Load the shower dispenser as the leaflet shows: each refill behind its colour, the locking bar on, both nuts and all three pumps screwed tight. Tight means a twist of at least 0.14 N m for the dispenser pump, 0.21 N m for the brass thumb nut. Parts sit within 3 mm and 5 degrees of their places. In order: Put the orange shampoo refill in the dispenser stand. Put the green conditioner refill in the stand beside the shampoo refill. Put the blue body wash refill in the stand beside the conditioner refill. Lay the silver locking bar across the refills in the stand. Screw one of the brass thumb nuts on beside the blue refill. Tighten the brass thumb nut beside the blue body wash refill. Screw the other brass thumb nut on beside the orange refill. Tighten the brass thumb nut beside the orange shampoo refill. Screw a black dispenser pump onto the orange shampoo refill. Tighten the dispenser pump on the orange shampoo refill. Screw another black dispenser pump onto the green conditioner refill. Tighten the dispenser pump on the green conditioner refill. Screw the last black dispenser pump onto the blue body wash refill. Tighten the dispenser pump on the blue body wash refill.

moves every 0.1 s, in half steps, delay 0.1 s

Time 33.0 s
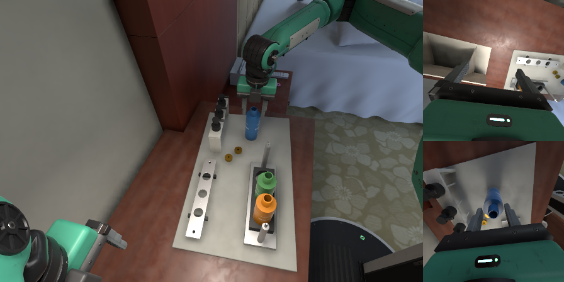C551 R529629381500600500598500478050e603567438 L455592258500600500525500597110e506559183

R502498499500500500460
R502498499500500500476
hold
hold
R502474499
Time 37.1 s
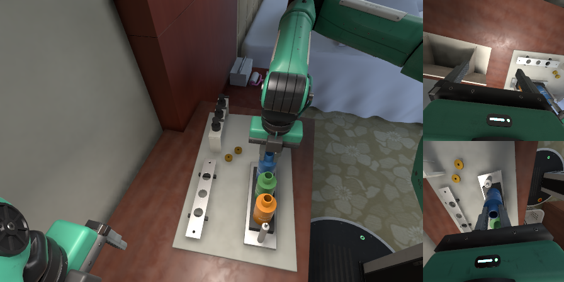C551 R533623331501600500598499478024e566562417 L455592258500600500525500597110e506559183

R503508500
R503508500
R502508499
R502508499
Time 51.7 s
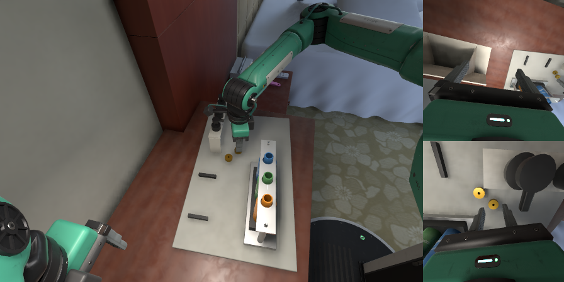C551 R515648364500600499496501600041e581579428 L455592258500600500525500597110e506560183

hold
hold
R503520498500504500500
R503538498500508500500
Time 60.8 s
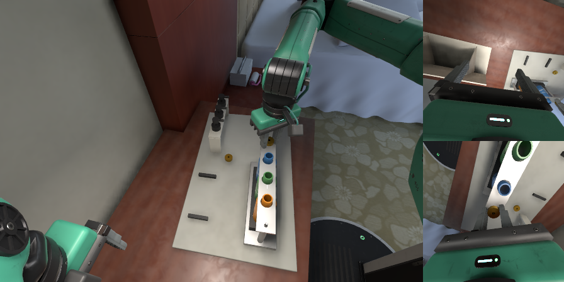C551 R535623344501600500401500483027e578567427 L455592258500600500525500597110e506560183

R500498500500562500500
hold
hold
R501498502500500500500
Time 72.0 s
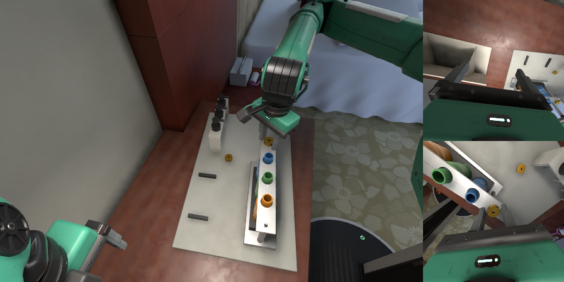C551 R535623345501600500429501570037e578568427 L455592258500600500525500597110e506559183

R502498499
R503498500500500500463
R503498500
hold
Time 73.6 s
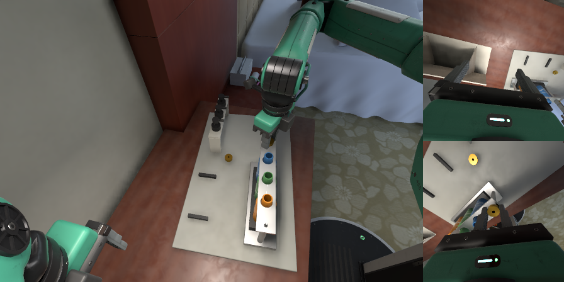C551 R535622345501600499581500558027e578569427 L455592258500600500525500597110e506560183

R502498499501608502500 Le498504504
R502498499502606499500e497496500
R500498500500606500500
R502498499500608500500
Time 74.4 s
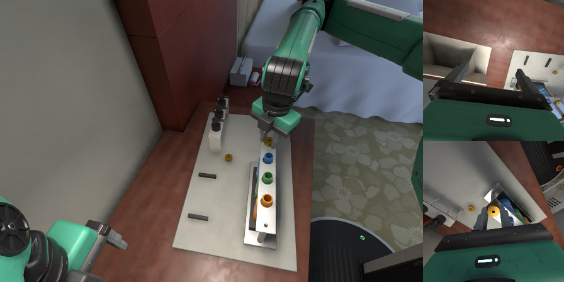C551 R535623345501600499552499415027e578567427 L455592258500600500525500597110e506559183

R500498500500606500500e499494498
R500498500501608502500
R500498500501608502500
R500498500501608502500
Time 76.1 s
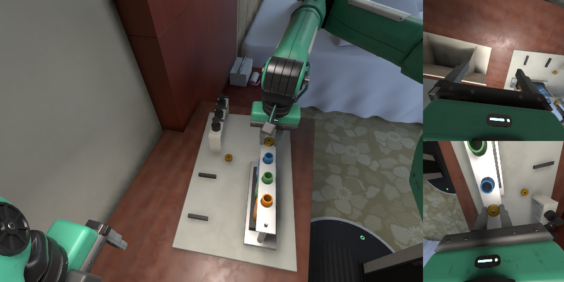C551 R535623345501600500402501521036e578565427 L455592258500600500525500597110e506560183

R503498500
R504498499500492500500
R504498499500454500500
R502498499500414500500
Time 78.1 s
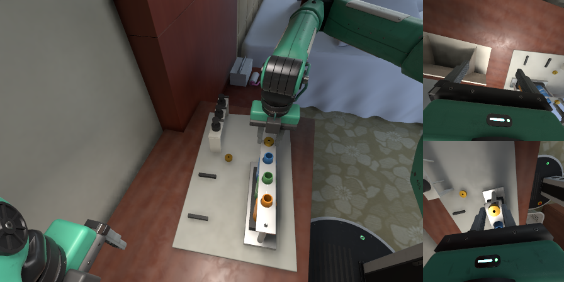C551 R535623345501600500600499497037e578568427 L455592258500600500525500597110e506560183

R501498502500392500500e499500498
R502498499500392500500
R502498499500394500500
R503498500500392500500e499498498
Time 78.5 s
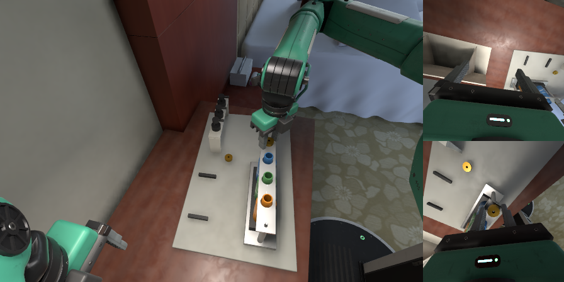C551 R535622345501600500570500571037e578569427 L455592258500600500525500597110e506560183

R503498500500392500500
R502498499500394500500
R502498499500394500500
R503500500500392500500e497504500
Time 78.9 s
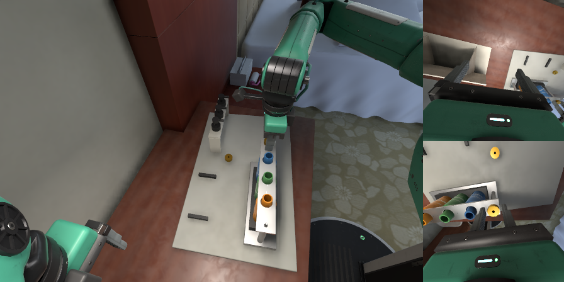C551 R535622345501600500496500600037e578569427 L455592258500600500525500597110e506561183

R503498500500392500500
R502498499500400500500
R502500499500440500500
R500498500500480500500
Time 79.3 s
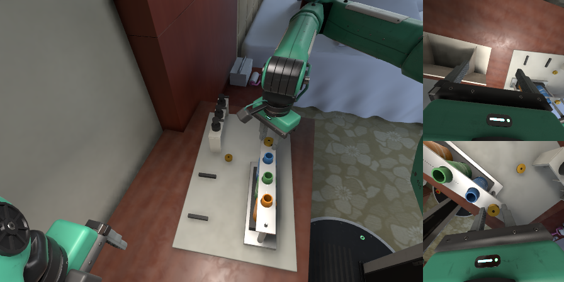C551 R535622345501600500428501570037e578570427 L455592258500600500525500597110e506560183

hold
R503498500500500500463
hold
hold
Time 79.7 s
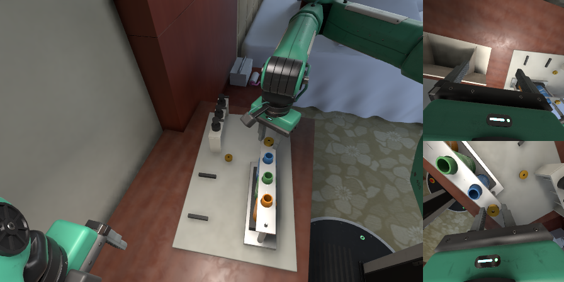C551 R535622345501600500426501567027e578570427 L455592258500600500525500597110e506560183

hold
R500498500501508502500
R500498500501546502500e499494498 Le500502503
R502498499500586500500
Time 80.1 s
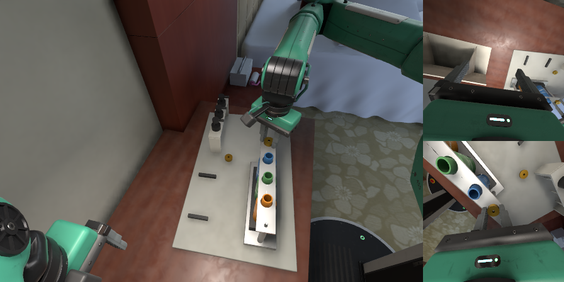C551 R535622345501600500431501572027e578569427 L455592258500600500525500597110e506560183

R500498500500604500500
R500498500500608500500e499498498
R500498500501608502500
R500498500500608500500
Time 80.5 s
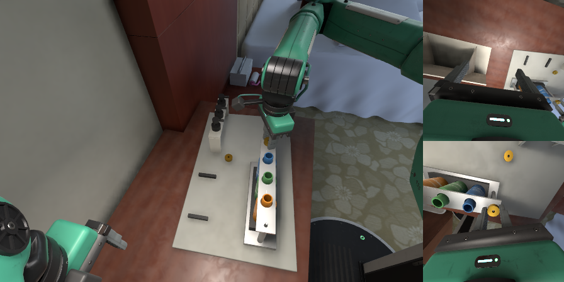C551 R535622345501600499502501600027e578569427 L455592258500600500525500597110e506560183

R500498500500608500500e499496498
R500498500502608499500
R500498500502608499500
R501498502503608500500
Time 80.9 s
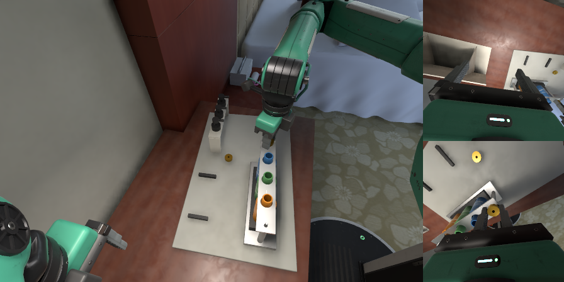C551 R535623345501600499575500567027e578569427 L455592258500600500525500597110e506560183

R501498502503608500500e499494498 Le500502503
R501498502502608499500
R501498502500608500500
R501498502500608500500e499496498
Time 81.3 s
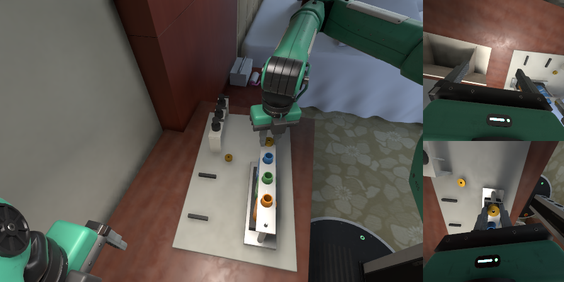C551 R535623345501600499600499491027e579568427 L455592258500600500525500597110e506560183

R501498502502608499500 Le498504504
R503498500502608499500
R503498500502608499500e499492498
R503498500500608500500
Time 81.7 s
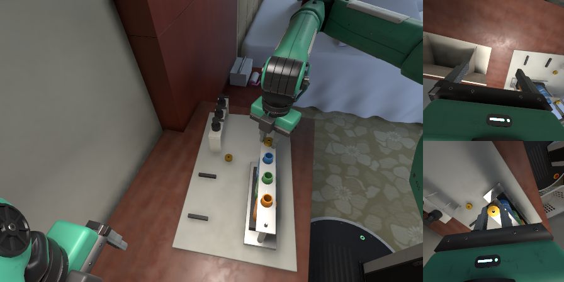C551 R535623345501600499560499420027e579567427 L455592258500600500525500597110e506561183

R503498500501608502500
R503498500502606499500
R503498500502606499500
R503498500502608499500
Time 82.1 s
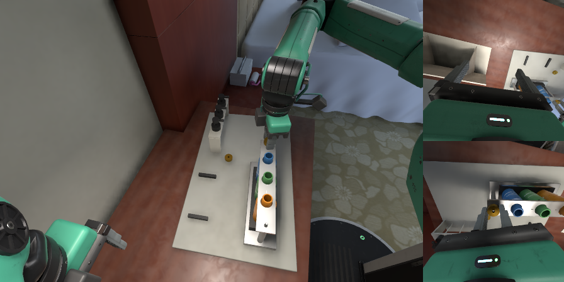C551 R535623345501600499483499401027e579567427 L455592258500600500525500597110e506561184

R503498500502608499500e496494498
R502498499503608500500
R502498499502608499500
R502498499500606500500
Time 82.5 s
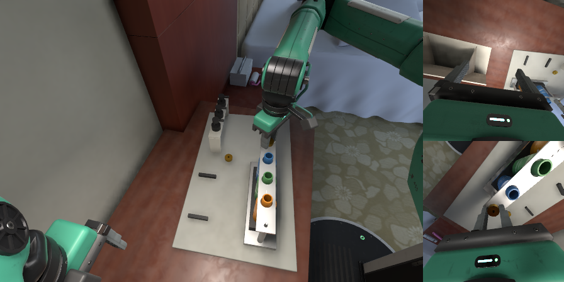C551 R535623345500600500416500446027e578566427 L455592258500600500525500597110e506561183

R502496499500606500500e497494500
R502496499500600500500 Le498498504
R502496499500562500500
R502496499500522500500
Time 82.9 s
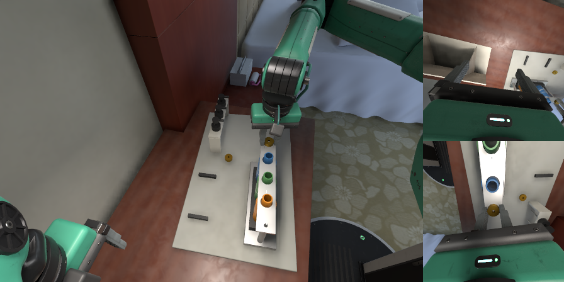C551 R535623345500600500402500517027e578566427 L455592258500600500525500597110e506561183

hold
hold
hold
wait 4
R502494499500500500510
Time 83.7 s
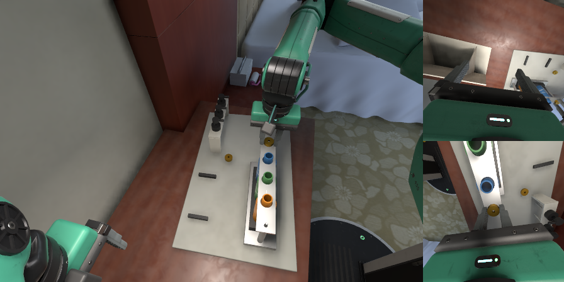C551 R535623345500600500402500522027e578566427 L455592258500600500525500597110e506560183

Re499492498
R502496499
hold
R502500499500476500500
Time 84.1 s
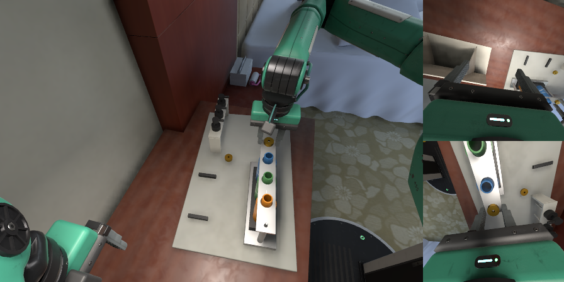C551 R535622345500600500402500522037e578565427 L455592258500600500525500597110e506561183

R502500499500434500500
R503498500500408500500
R503498500500400500500e499498498
R502498499500398500500
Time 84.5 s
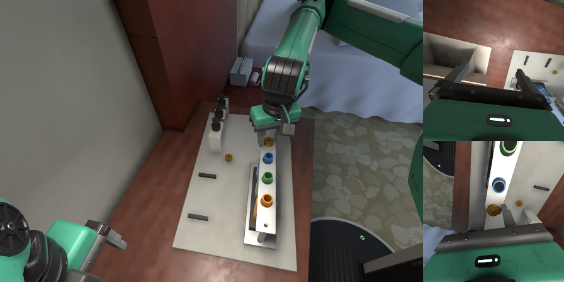C551 R535622345501600500408500461037e578565427 L455592258500600500525500597110e506561183

R502498499500396500500
R503498500500396500500
R503498500500398500500
R502500499500398500500e497502500
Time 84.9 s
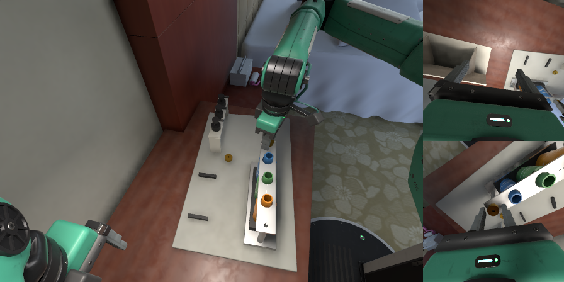C551 R535622345501600500463500407037e578567427 L455592258500600500525500597110e506561183

R502500499500398500500
R502498499498398501500
R503498500498398501500e502500499
R503498500500398500500
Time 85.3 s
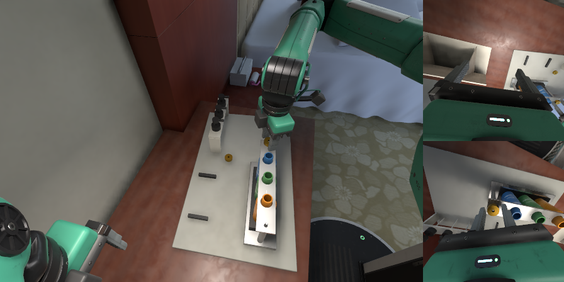C551 R535622345501600499539499408037e578567427 L455592258500600500525500597110e506561183

R502498499500398500500
R502498499500398500500
R503500500500398500500e498502501
R502498499498422501500
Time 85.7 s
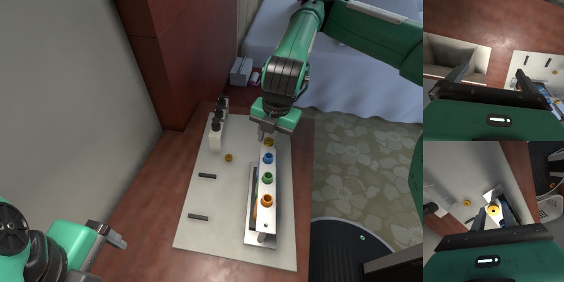C551 R535622345501600500593499463037e578568427 L455592258500600500525500597110e506560183

R502498499498464501500
R503500500500490500500
hold
R502498499500502500463
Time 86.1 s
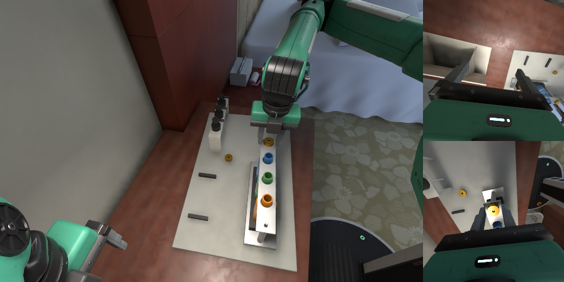C551 R535622345501600499598499479037e578568427 L455592258500600500525500597110e506560183

R502498499
hold
hold
R502498499500524500500
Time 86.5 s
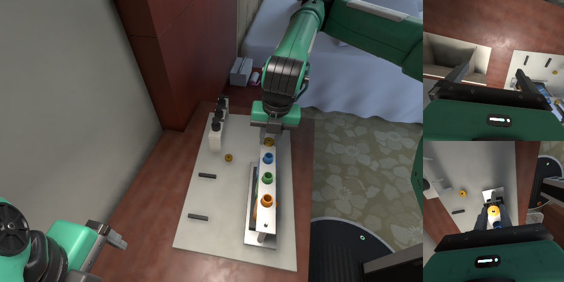C551 R535622345501600499598499478027e578568427 L455592258500600500525500597110e506559183

R502498499501566502500
R502498499501596502500e499496498
R502498499500606500500
R502498499500606500500
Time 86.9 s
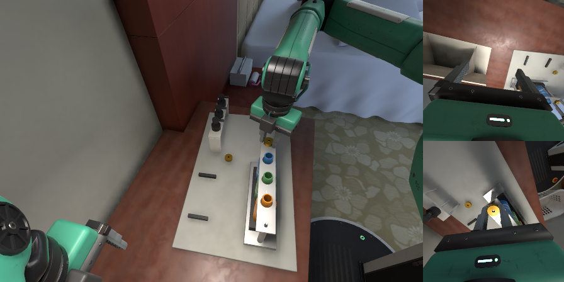C551 R535622345501600499565499424027e578567427 L455592258500600500525500597110e506561183

R502498499500606500500
R502498499500606500500e496494498
R502498499500606500500
R502498499500606500500
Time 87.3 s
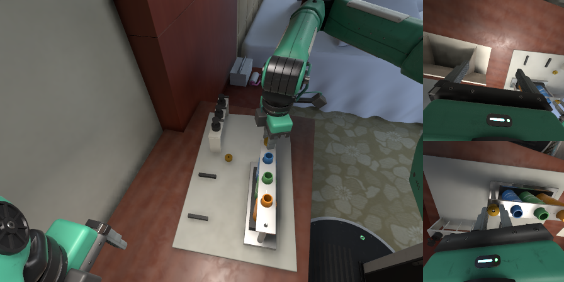C551 R535622345500600499490499401027e578567427 L455592258500600500525500597110e506559183

R502498499502606499500e496498498
R502498499502606499500
R502498499500606500500
R502498499500582500500
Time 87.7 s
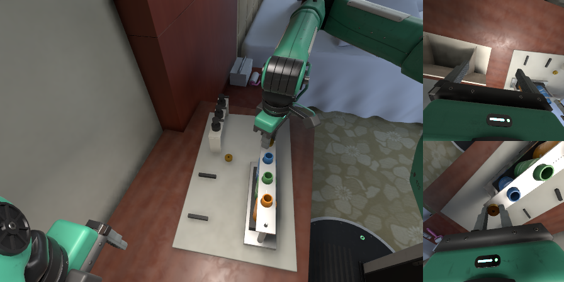C551 R535622345501600500421500439027e578567427 L455592258500600500525500597110e506560183

R502498499500540500500
hold
hold
R502498499500502500511
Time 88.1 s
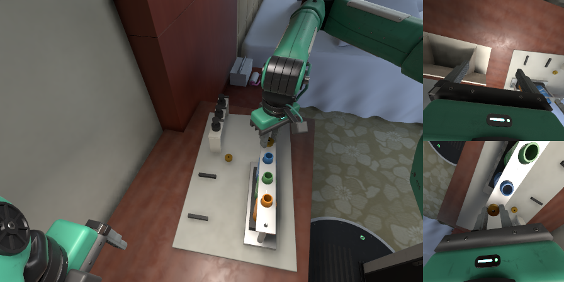C551 R535622345501600500412500453027e578567427 L455592258500600500525500597110e506560183

R502492499500500500500e499490498
R502472499
R500452500500496500500
R495452504500476500500
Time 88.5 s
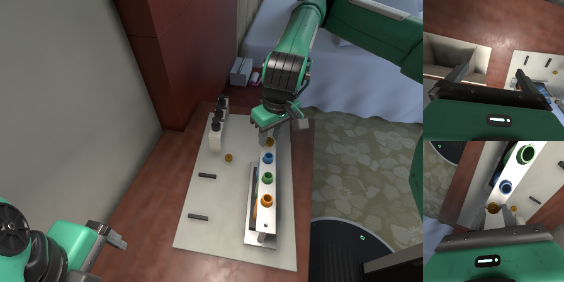C551 R535617345501600500413500451038e578563427 L455592258500600500525500597110e506560183

R487466507500452500500
R481486508500436500500
R479506508500426500500
R477516509500424500500
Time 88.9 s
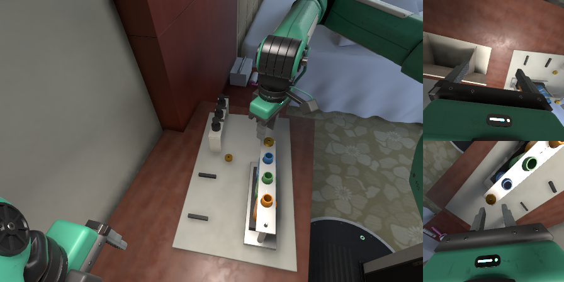C551 R531614346501600500443500418038e578563426 L455592258500600500525500597110e506560183

R478518511500424500500e497508500
R478516511498424501500
R477514509498424501500
R477516509500424500500
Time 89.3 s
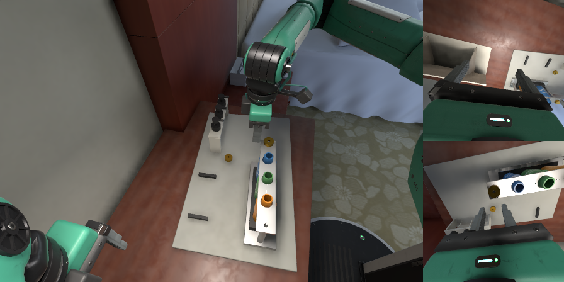C551 R525618349501600499498499400038e577566426 L455592258500600500525500597110e506561183

R478518511501424502500
R479518508500424503500
R479516508498424501503
R477516509500424500500e492504496
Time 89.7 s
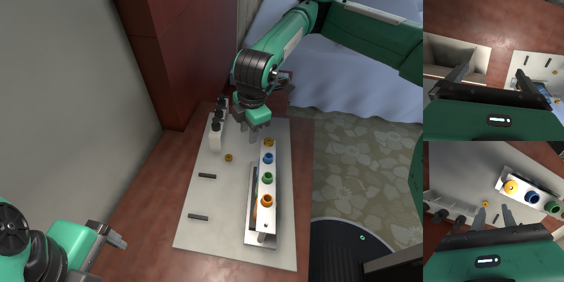C551 R520622351501600499554499416039e576569425 L455592258500600500525500597110e506561183

R477516509500424500500
R478516511501424502500
R478516511501422502500
R477514509500424500500
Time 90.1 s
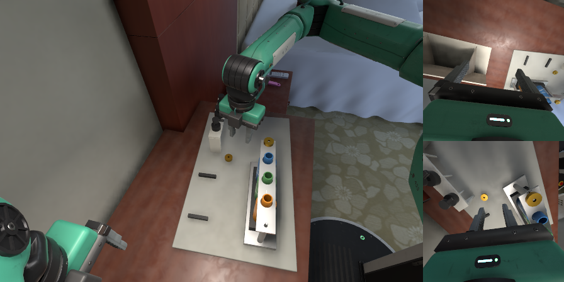C551 R514626353501600500592500460041e574570424 L455592258500600500525500597110e506560183

R477516509498424501500
R477518509498424501500
R479524508500426500500e491506494
R481548508500432500500
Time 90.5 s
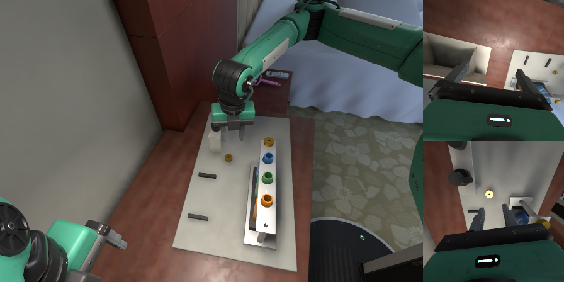C551 R509630355501600500599499516041e572572423 L455592258500600500525500597110e506560183

R485568506501444502500
R492570503501468502500
R498558501
R503536500500498500500
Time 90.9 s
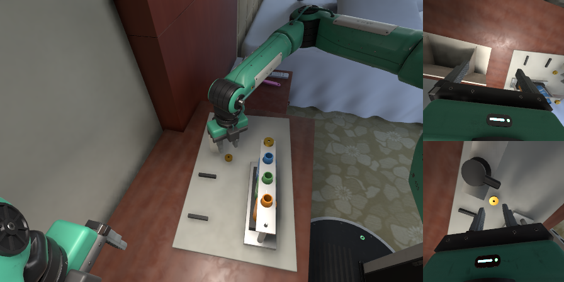C551 R506645356500600500591500542041e571579422 L455592258500600500525500597110e506560183

R503518500
R502506499
hold
hold
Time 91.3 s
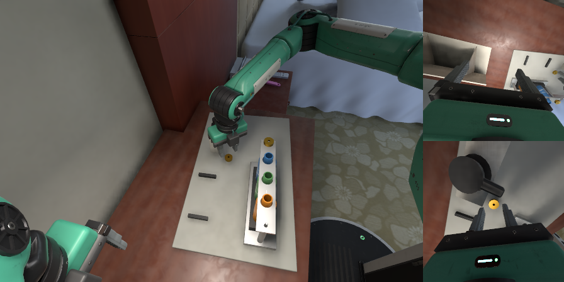C551 R506648356501600500591499542041e571580422 L455592258500600500525500597110e506560183

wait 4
R503500500
hold
hold
hold
R503508500500506500500
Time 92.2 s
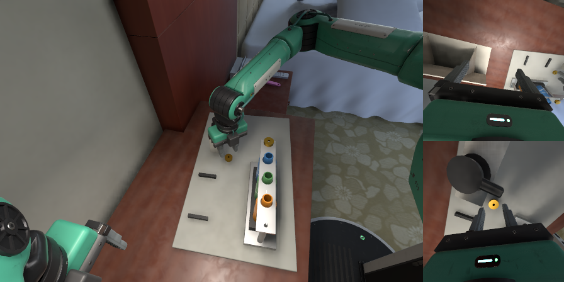C551 R507648356501600500591500542041e571580422 L455592258500600500525500597110e506560183

R504520499500512500500
R504532499501510502500
R503536500
R501530502
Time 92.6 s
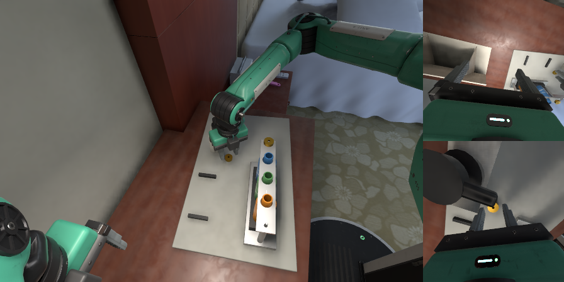C551 R507654356500600500593500537041e571583421 L455592258500600500525500597110e506560183

R500520500
R502510499
R503506500
R503502500
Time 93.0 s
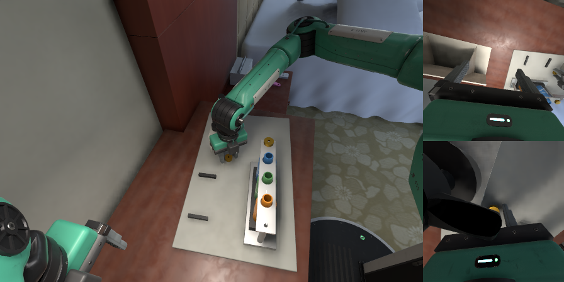C551 R507658356500600500593500537041e571585421 L455592258500600500525500597110e506560183

hold
R502498499500500500460
hold
hold
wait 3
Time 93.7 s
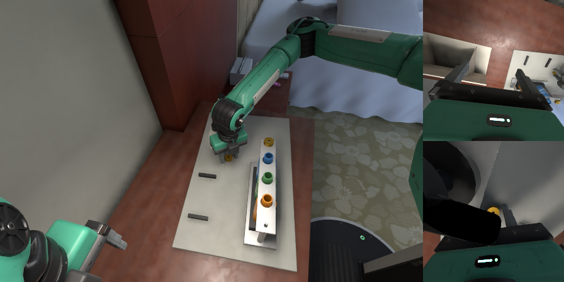C551 R507658356500600500593500537027e571585421 L455592258500600500525500597110e506560183

hold
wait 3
R503474500
R503446500
R502414499
